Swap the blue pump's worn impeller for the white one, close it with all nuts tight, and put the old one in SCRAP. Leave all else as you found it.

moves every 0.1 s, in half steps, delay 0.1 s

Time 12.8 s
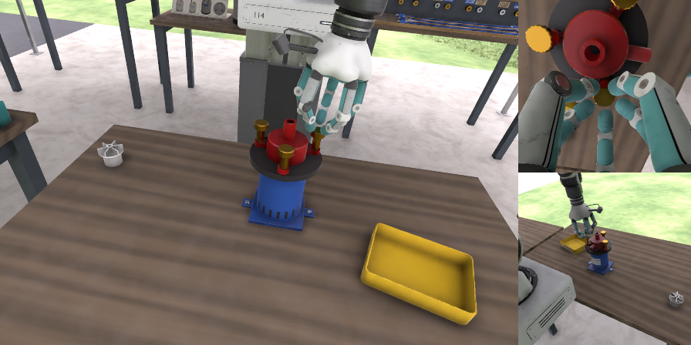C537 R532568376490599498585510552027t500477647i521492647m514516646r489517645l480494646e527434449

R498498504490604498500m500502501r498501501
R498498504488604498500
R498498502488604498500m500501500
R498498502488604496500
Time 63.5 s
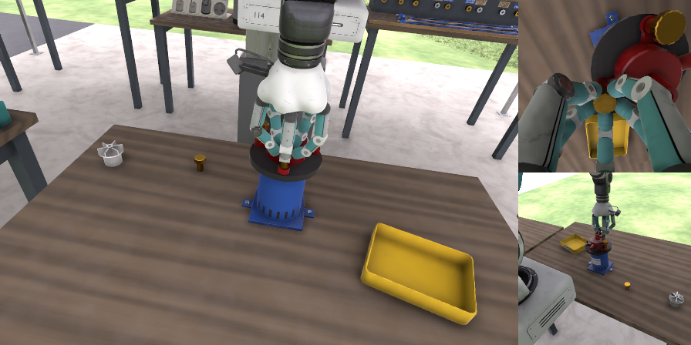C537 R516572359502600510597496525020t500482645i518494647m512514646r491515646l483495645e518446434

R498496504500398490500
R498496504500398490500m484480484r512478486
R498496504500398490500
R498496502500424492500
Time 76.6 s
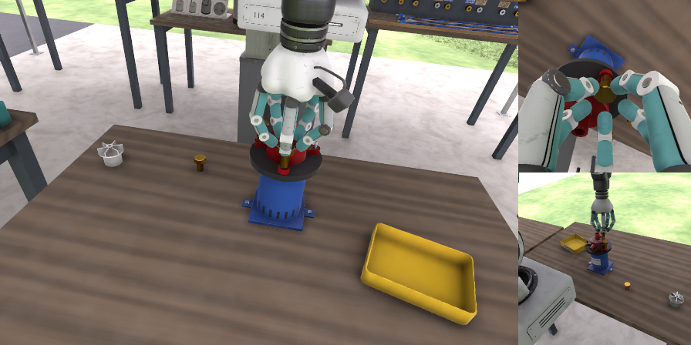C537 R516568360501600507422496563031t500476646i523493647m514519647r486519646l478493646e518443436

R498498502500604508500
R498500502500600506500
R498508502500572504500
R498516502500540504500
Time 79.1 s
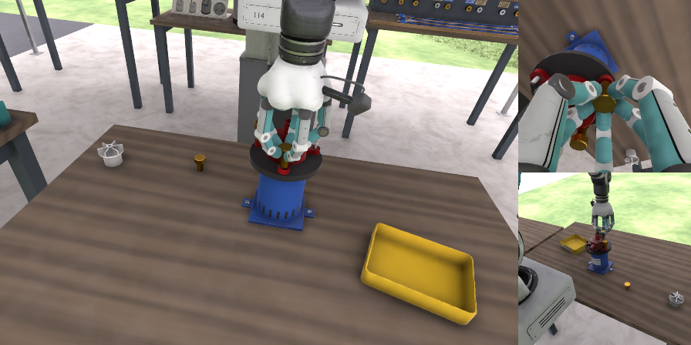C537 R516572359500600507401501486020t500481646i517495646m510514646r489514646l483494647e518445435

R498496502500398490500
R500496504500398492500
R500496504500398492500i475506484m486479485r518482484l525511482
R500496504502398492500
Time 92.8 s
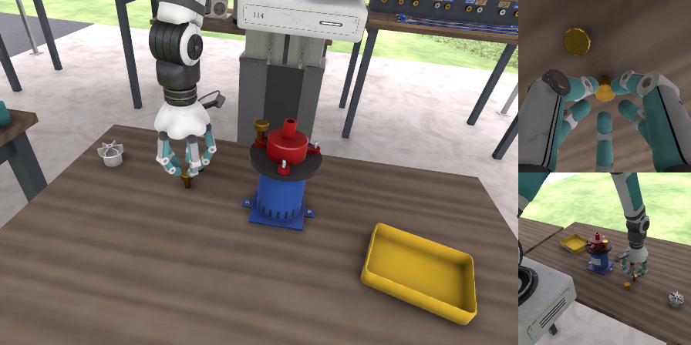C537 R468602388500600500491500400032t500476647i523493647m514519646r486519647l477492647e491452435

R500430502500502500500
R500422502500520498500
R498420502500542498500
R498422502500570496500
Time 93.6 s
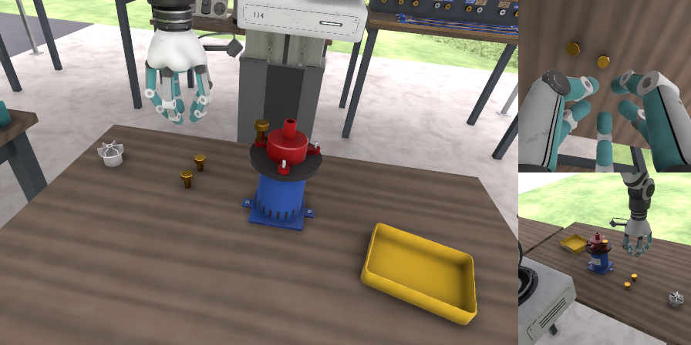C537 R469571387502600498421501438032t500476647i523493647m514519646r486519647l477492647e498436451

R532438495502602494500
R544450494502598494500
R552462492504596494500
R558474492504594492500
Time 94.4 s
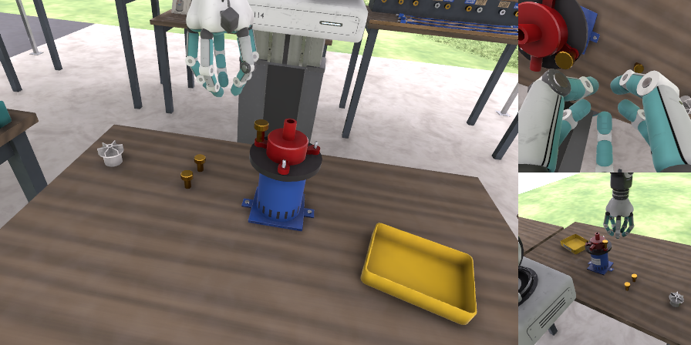C537 R491556383508600496431509572032t500476647i523493647m514519646r486519647l477492647e509429461

R560508492506588494500
R554524492506574494500
R544538494504552494500
R524544497500526496500
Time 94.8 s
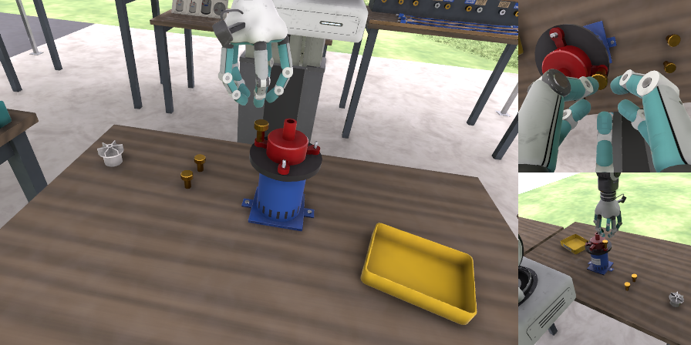C537 R505562381510599495487506599032t500476647i523493647m514519646r486519647l477492647e513430457

R508538500
R500532504500500500500
R498526504
R498522502
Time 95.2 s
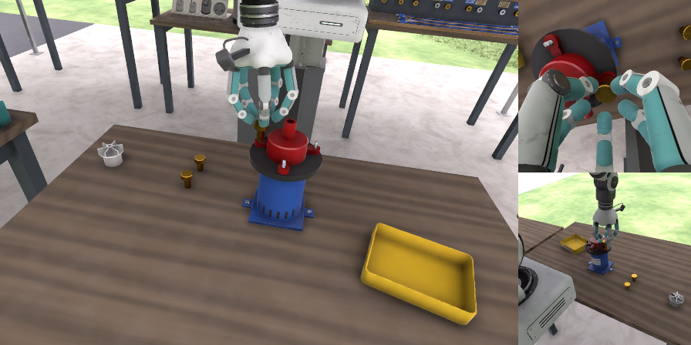C537 R506569381510599495490506599032t500476647i523493647m514519646r486519647l477492647e512432453

R498516502
R498510502
R498506502
hold
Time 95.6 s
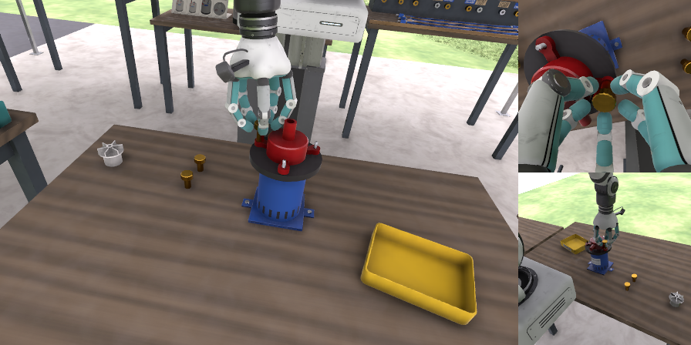C537 R506572380510599494490507599032t500476647i523493647m514519646r486519647l477492647e512434450

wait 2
Rt500503500i497501500m498498500r502498500l503501500
Rt500505500i495501500m497496500r503496500l505502500
Rt500505500l505502500
Rt500505500i495502500m497496500r503496500l505502500
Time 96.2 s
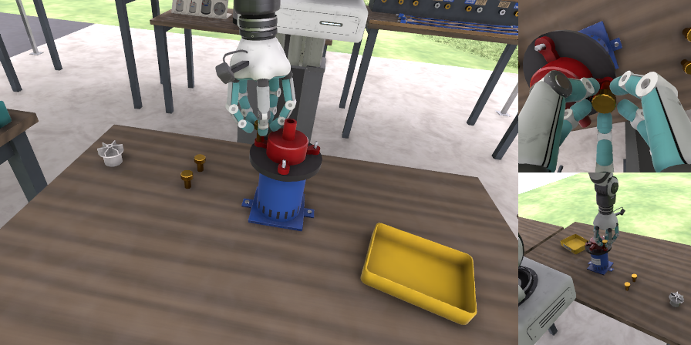C537 R506572380510599494490507599026t500479647i520493647m513517647r488517647l480493647e512434450

Rt500501500i495502500m497496500r503496500l501501500
Rt500504498i495502498m497496498r503496498l505502497
Rt500512493i484505490m490486490r510486490l518506489
Rt500521487i473509480m484478481r516477480l528509480
R500498502500496500500t500523485i470510477m482475478r518475477l532510477
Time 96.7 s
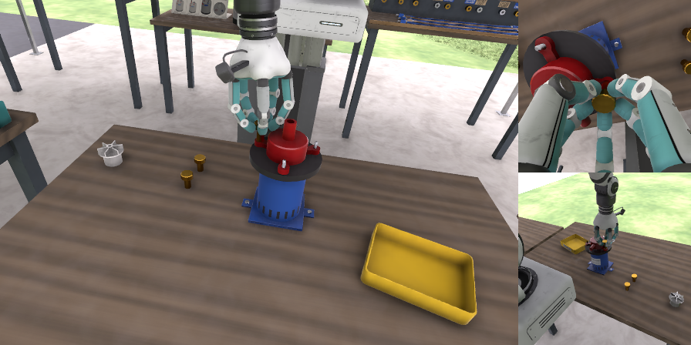C537 R506573380510599495490507599021t500481647i518494647m510515646r489515647l482494647e512434450

R500496502498486500500r518475478l531510478
R500496504496470500500t500522486l530511478
R498496504494452502500m484475479
R500496504492434504500l529512478
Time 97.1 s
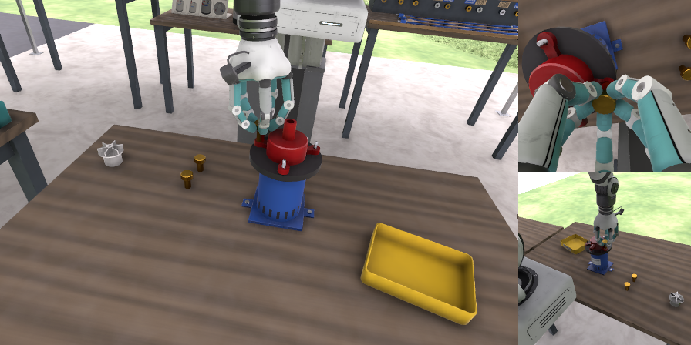C537 R506573380510599494474508596019t500482646i517494646m509515646r489514646l483493646e512434450

R500496504490414504500
R500496502490400504500
R500496502488396504500
R500496504488394504500
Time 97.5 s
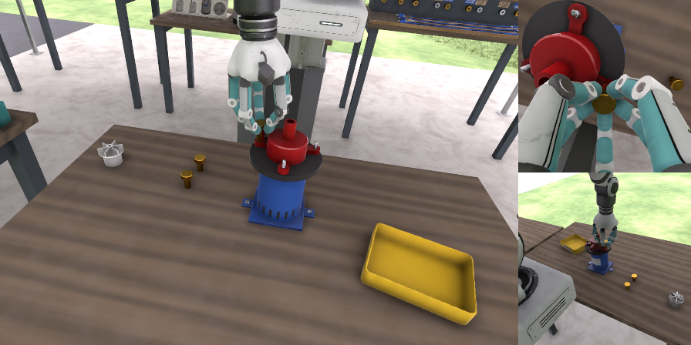C537 R506573380510599495427511567019t500482646i517494646m510514646r490514646l483493646e512434450

R500496504488394504500r516476480l528512480
R500496502488396504500
R500496502486396505500
R500496502486396505500i469510476l527511481
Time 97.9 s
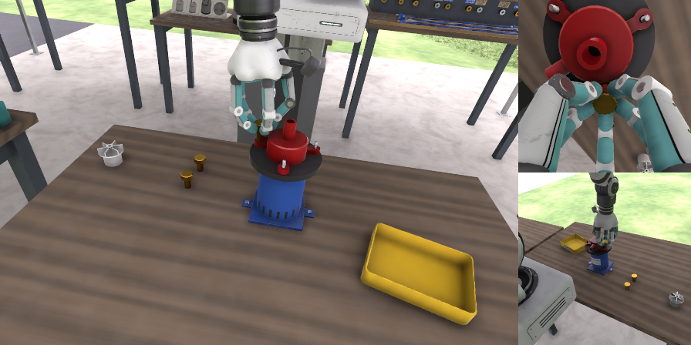C537 R506573380510599496402509484019t500482646i518494647m511514646r491515645l483494645e512434450

R500496502486396505500
R500496502486396505500m482475478l527510482
R500496502486396505500
R500496502488394504500t500521487m481474477r514474480l527509483
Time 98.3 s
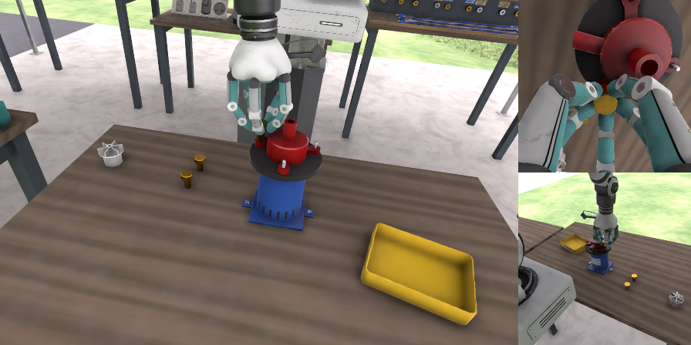C537 R506573380510599495442502419020t500483645i518494647m512515647r491515645l484495645e512434450

R500496502488394504500
R500496502488396502500
R500496502488396502500i469511476m481473476r514473479l526508483
R500496502486396503500
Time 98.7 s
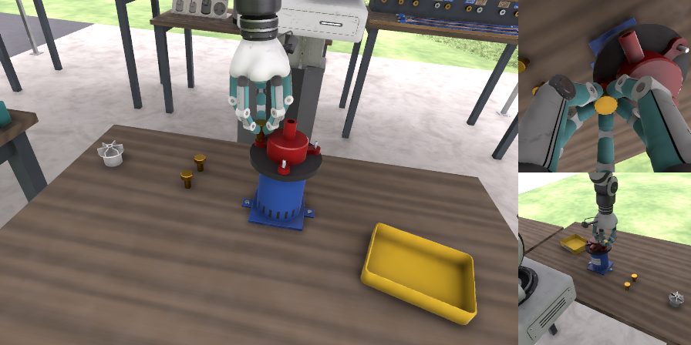C537 R506573380509599495507495400020t500483645i517494646m511515647r491516646l484495645e512434450

R500496502486396503500
R500496502488396504500
R500496502488396504500t500519489m482472475r516472478
R500496502488396502500
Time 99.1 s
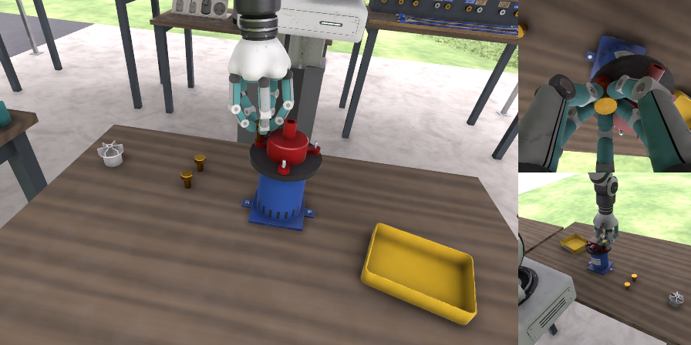C537 R506573380509599495582490443020t500483645i517495646m510516647r490516646l483495645e512434450

R500496504488396502500
R500496504488396504500i471510478r517472477l527509482
R500496502488396504500
R500496502490394502500
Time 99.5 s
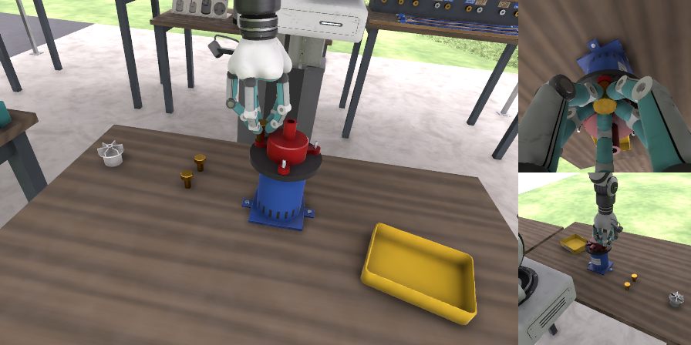C537 R506572380509599494598492519020t500483645i517495645m509516646r489515647l483494646e512433450

R500496504490394502500
R500496504490400504500r518473476l528511481
R500496504492436502500
Ri472510479m485472476r519473476l528512480
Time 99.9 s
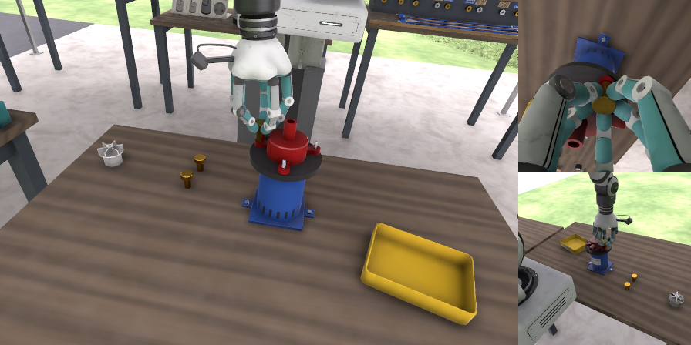C537 R506572380509599494559499581020t500483646i516495645m509515646r488515647l482493646e512433450

R500496504500496498500
hold
hold
R500494504t500516491i477508485m487477483r516478482l523511485
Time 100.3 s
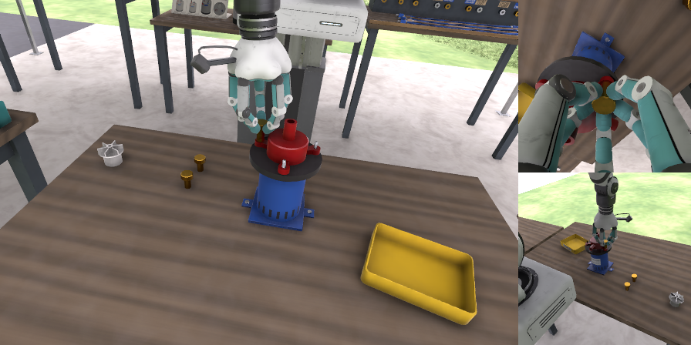C537 R506572380510599494555499583020t500482646i516495645m509515646r488514647l482493647e512433450

R500490504500504500500t500506497i491503495m495490494r507491494l509504495
R502478504502512500500t500499500i500501500m500501500r499500500l500500501
R502470502504528500500i501500500l499500500
R500474502506560498500m500501500r499501500
R498488502508590496500t500500499i499500499m501501500r499502500l499500499
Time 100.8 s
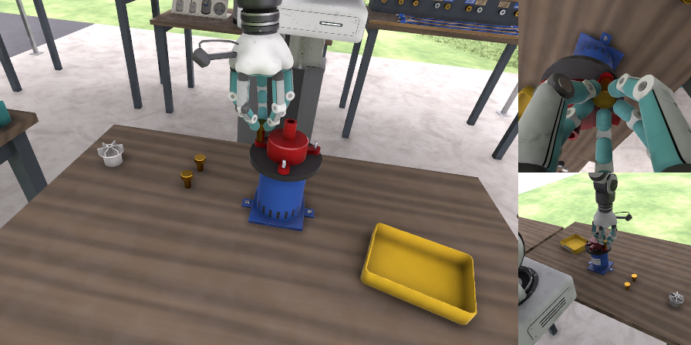C537 R506570380509599495563499578022t500480646i519494647m509516646r488515647l481493647e512432452

R498498502510602494500t500496500i503499500m504503500r498504500l496499500
R498500500510604494500i504498501r498504500l496499500
R498500502510604494500t500496501i504498501
R498498502510604494500m502501501
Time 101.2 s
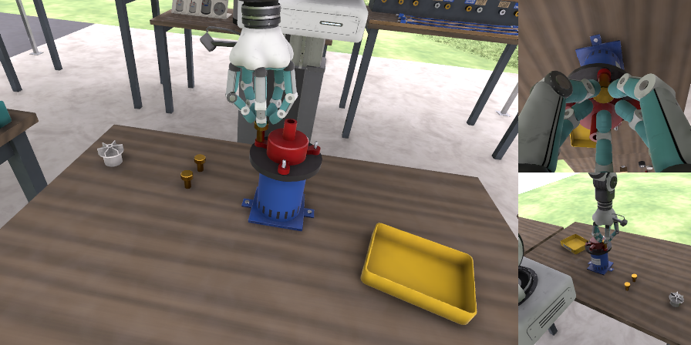C537 R506568380509599495598492517028t500478646i520494646m512518646r486518647l479493647e513432453

R498498502510604496500r500501500
R498498502510604496500i501500500
R498498502510604496500
R498498502510604494500
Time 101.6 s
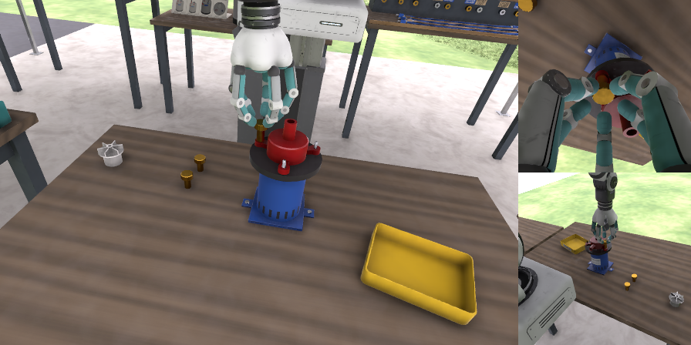C537 R506568380509599495581490442032t500476647i522493647m514519647r486519647l477492647e513432453

R500498502508604494500
R498498502508604496500
R498498502510604496500
R498498502510604494500
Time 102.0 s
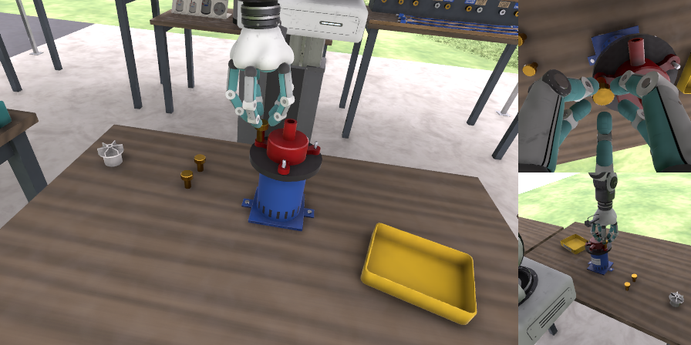C537 R506568380509599495505494400032t500476647i523493647m514519647r486519647l477492647e513432453

R500498502510604494500
R498498504510604494500
R498498502510602496500
R498498502510602496500
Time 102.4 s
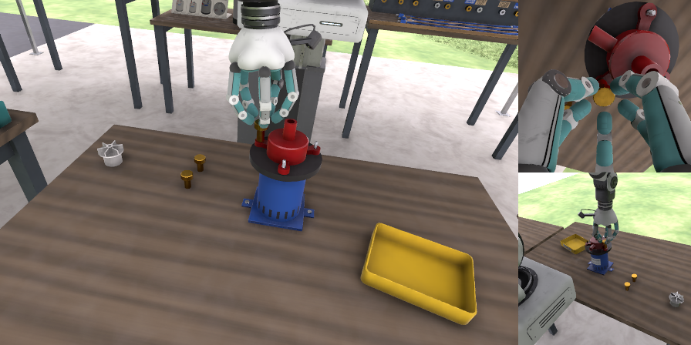C537 R506568381509599495433503426032t500476647i523493647m514519647r486519647l477492647e512432453

R500498502508604496500
R498498502508604496500
R498498502510604494500
R498498502510604494500
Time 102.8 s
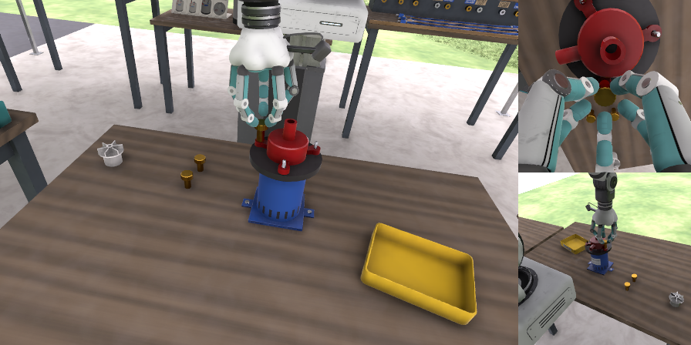C537 R506568380509599495402508485032t500476647i523493647m514519647r486519647l477492647e513432453

R498498502510604496500
R500498504508604496500
R500498504508604496500
R498498502510604494500
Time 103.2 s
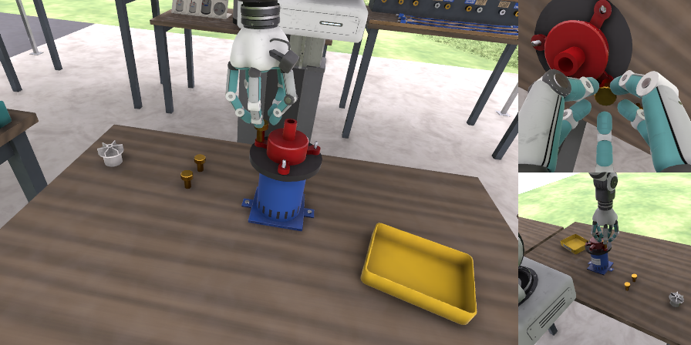C537 R506568380509599495420510559032t500476647i523493647m514519647r486519647l477492647e513432453

R498500502510602494500
R498506502508580496500
R498516502504550498500
R498518502502524500500
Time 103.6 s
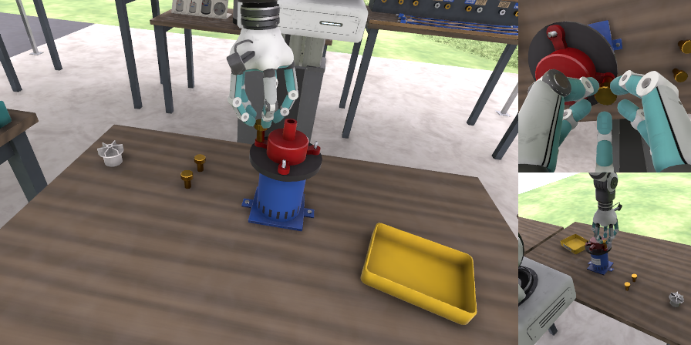C537 R506569380510599495479507598032t500476647i523493647m514519647r486519647l477492647e512432452

R500512504
R500504502
R498500502
hold
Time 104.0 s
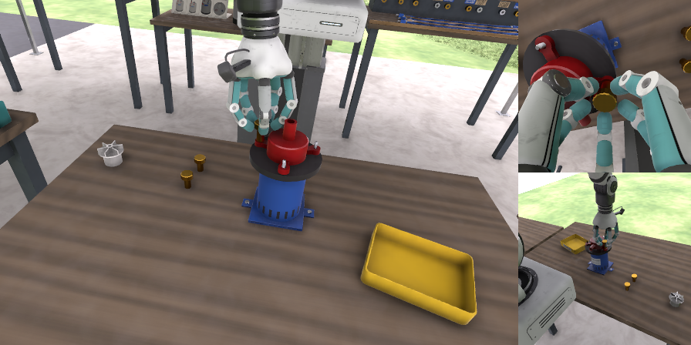C537 R506572380509599495490506599032t500476647i523493647m514519647r486519647l477492647e512434450

hold
Rt500501500m499499500r501499500l501501500
R498498502498498500500t500504500i496501500m497496500r503497500l504502500
R498498502498496500500t500505500r503496500l505502500
R500498504500494500500t500505500i495502500m497495500r503496500l505502500
R500498504500488500500t500501500i495502500m499499500r503496500l506502500
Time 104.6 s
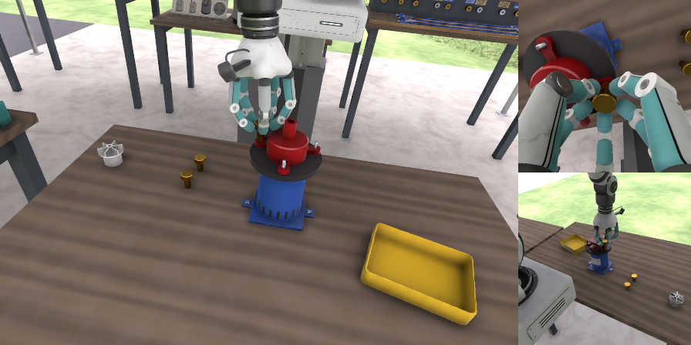C537 R506572380509599495488507599026t500479647i520493647m512517647r488517647l480494647e512433450

R498500502498474500500t500500499i500500499r503495499l501500499
R498500502494444502500t500506497i494502497m495493496r504495497l507502496
R498500502492414504500t500513494i484504491m489484490r510488491l516506490
R500498502490400504500t500520490i475507485m485478484r515481484l524510484
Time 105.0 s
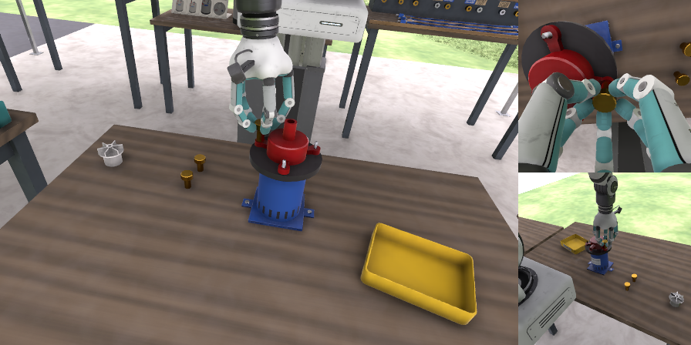C537 R506572380509599495457508590022t500480647i519494647m511516647r489514647l482493647e512434450

R500498502490396504500t500520489i473507483m484477482r516480483l526510483
R498498502490394504500r516480483l525510483
R498496502490394504500m484476482
R500496502488394504500r516481484l524509484
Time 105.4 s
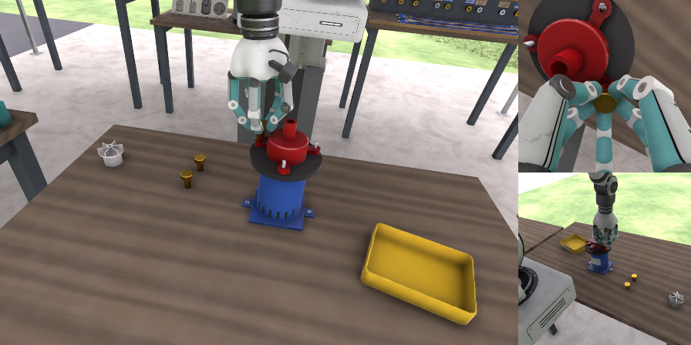C537 R506572381509599496406510533020t500481646i519495647m511515647r489513646l484494646e512434450

R500496502488394504500i473506482
R500496502488394504500
R500498502490394504500
R500496502490394504500
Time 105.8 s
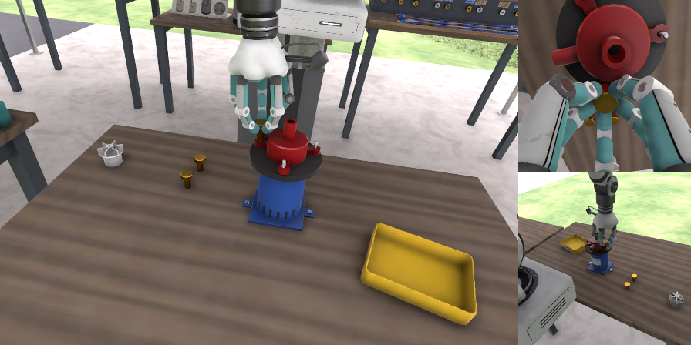C537 R506572381509599495411506455020t500482646i519495647m511515647r490514646l484495646e512434450

R500496502488394504500i472505481m483476480r516481484l522509485
R500496502488394504500
R502496502488394504500
R502496502488392504500
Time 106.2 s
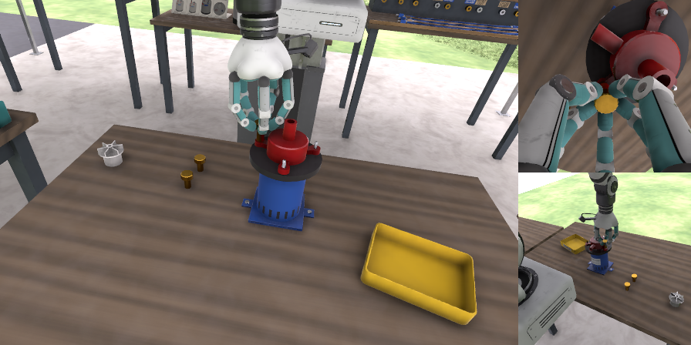C537 R506572380509600496470499404020t500483646i519495647m512516648r490515646l484496645e512434450

R502496502488392504500
R502496502490394504500t500517490i472505481m483475479l522507486
R502496502490394502500
R502496504488394502500m482474479r517479482
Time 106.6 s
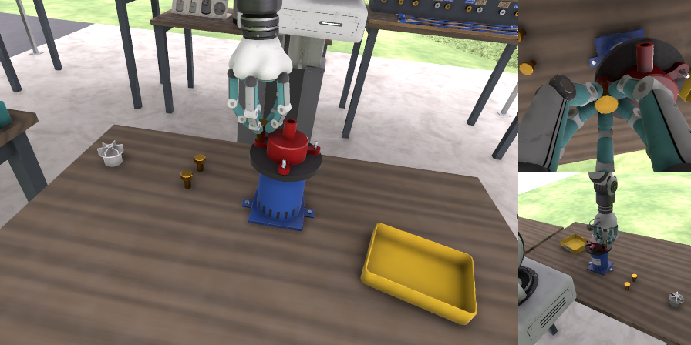C537 R506572380508600496549493413020t500483646i518495646m512516648r490515646l484496645e512434450

R502496504488396502500
R502496504490398502500
R502496504490398502500
R502498506490398502500
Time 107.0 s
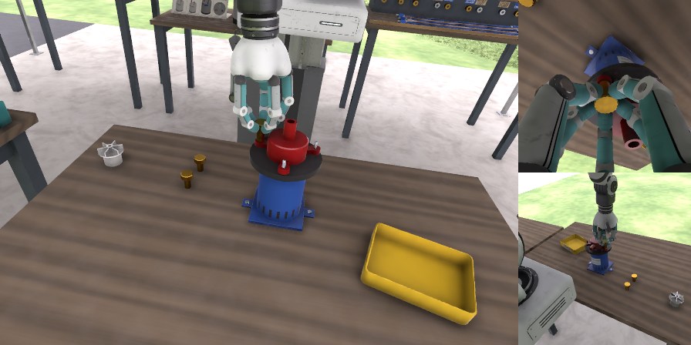C537 R506572380508600496596491473020t500483645i518496646m511516648r490515647l484496646e512434450

R502498506490400502500
R500498506490400502500
R500498506490398502500
R500498506490398502500t501516491i473504483r519480482
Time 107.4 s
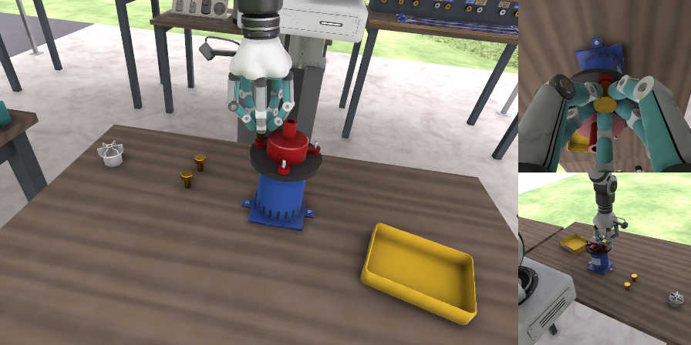C537 R506572380508600495592494539020t500483646i518496646m511516647r489515647l483495646e512433450

R500498506492412502500
R500498504496450500500
hold
R498498504
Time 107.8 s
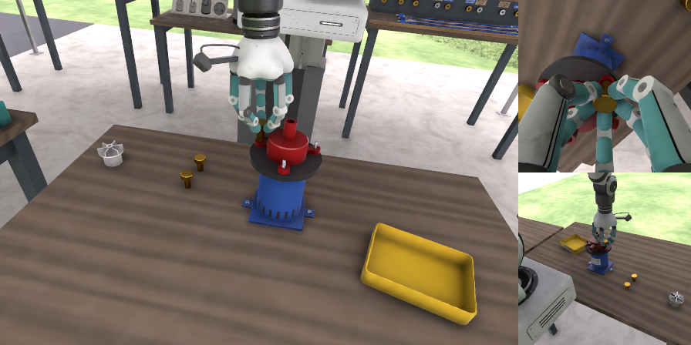C537 R506572380509600495553500585020t500482646i518495646m511515647r489514647l483495646e512433450

hold
R498496504t500512494i482503490m489483488r513487489l516506491
R498494504t500503499i495501498m497496498r503497498l504502498
R498490504500502500500t500499500i501500500m500501500r500501500l500500499
R498480504502512500500l500500499
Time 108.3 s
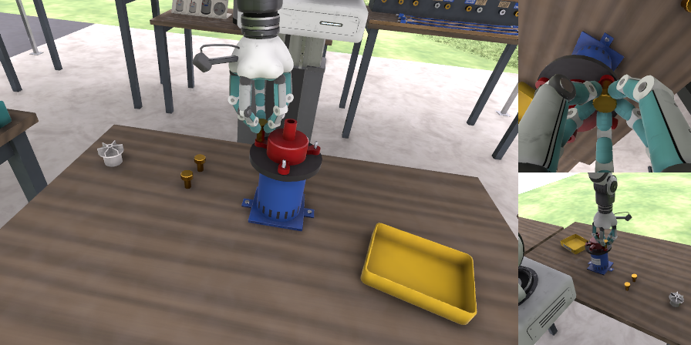C537 R506572380509600495554500584022t500481647i519495646m511516648r488515647l482494647e512433451

R500472504504532500500t500500499m500500499r500500499l500500499
R500480504506566498500t500500499i500500499m501500499r500500499
R498494502506592496500t500496500i504498500m503504500r497504500l495498500
R498500500508602496500i503498500m503504500
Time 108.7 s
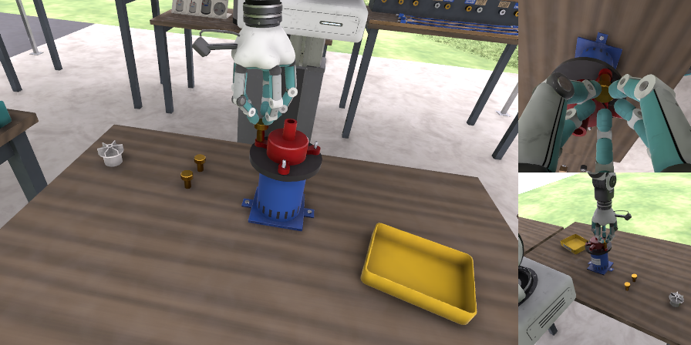C537 R506568381508600495585496552025t500479646i520495646m512517647r488516646l481494646e513432453

R498500500508604496500i503498501m502503500
R498498502508606496500
R498498504508606496500
R500498502508604494500
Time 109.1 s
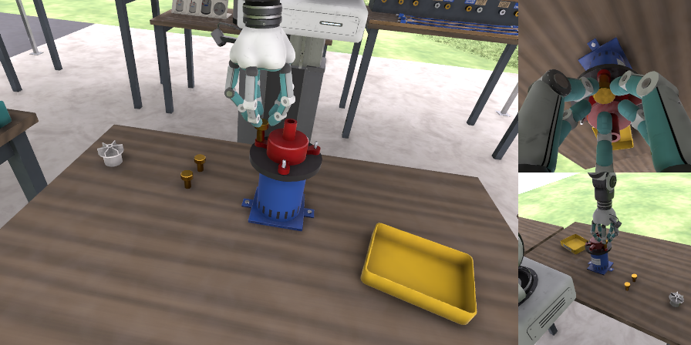C537 R506568381507600495597492476032t500476646i522493646m514520647r486519647l477492646e513432453

R500498502508604494500
R498498502510604496500
R498498502510604496500
R498498502508604496500
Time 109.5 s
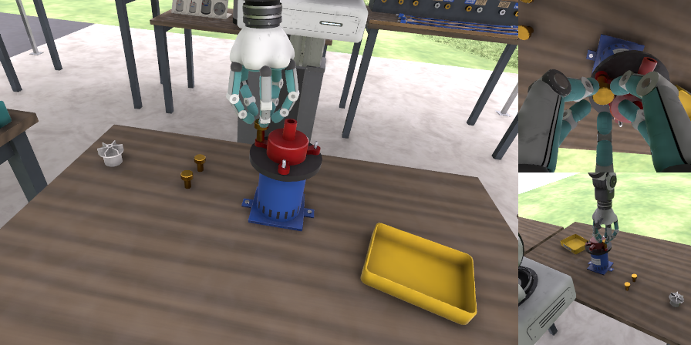C537 R506568380508600496551493414032t500476646i522493646m514520647r486519647l477492646e513432453

R498498502508606496500
R498498502508606496500
R498498502508604496500
R498498502508604496500
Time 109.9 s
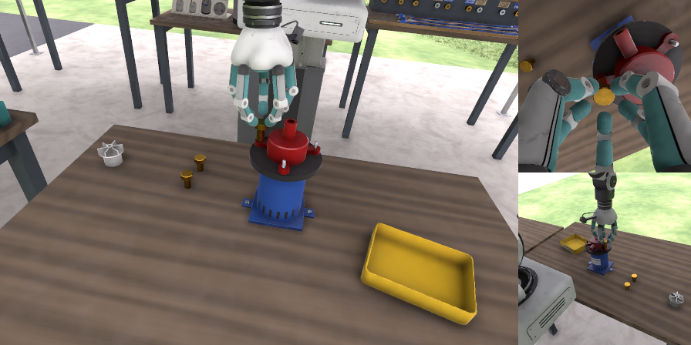C537 R506568380508600496474498403032t500476646i522493646m514520647r486519647l477492646e513432453

R498498502508604496500
R500498502508604494500
R500498502508604494500
R498498504508606496500
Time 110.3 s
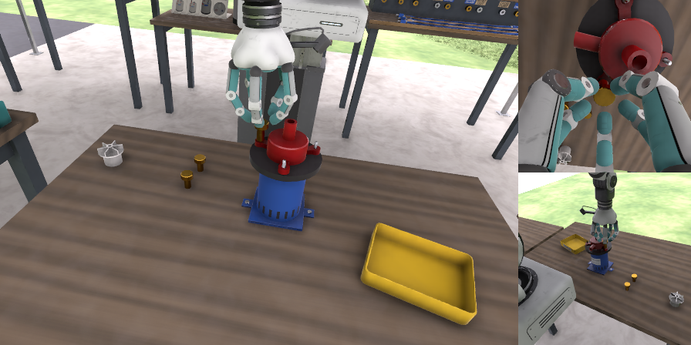C537 R506568380508600496413505450032t500476646i522493646m514520647r486519647l477492646e513432453

R498498504508606496500
R498498502508604496500
R498500502508604496500
R498500502508604496500
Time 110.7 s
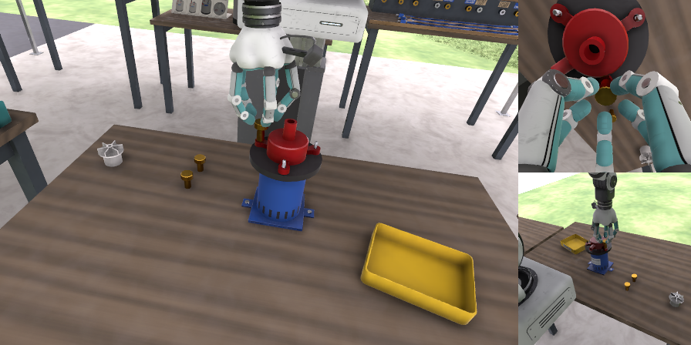C537 R506568380508600496404509527032t500476646i522493646m514520647r486519647l477492646e513432453

R498498502508604496500
R498498502508604496500
R500498502508604496500
R500500502508602496500
